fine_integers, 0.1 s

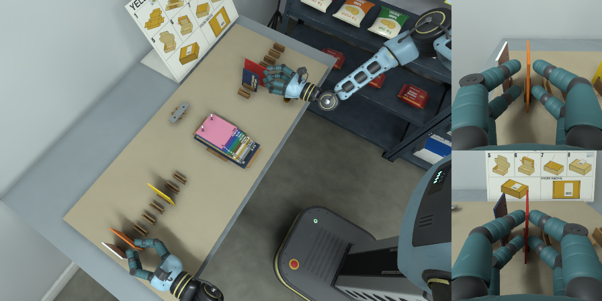R 604 -275 921, 100 -1 -9, -1 -100 0, 1, tips 19 -8 131, 19 9 131, -19 8 132, -19 -9 131. L 614 405 921, 100 -2 -9, -2 -100 0, 13, tips 19 15 131, 19 -15 131, -19 -15 131, -19 14 131. Base. Camera 386 323 1674, 23 -34 -91, -84 -54 -1
60361,-27486,92120,23074,-127,21156,117,1880,-798,13111,1857,938,13114,-1857,773,13152,-1857,-937,13142,61442,40477,92144,23086,-164,21143,1284,1867,1453,13092,1857,-1451,13095,-1857,-1453,13089,-1857,1428,13123,0,0,0

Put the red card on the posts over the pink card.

60328,-27465,93418,23075,-129,21157,0,1880,153,12612,1857,-611,12315,-1857,-763,12246,-1857,705,12238,61435,40464,92156,23103,-169,21115,1274,1868,1513,13094,1857,-1496,13110,-1857,-1446,13094,-1857,1424,13128,6,-10,-1
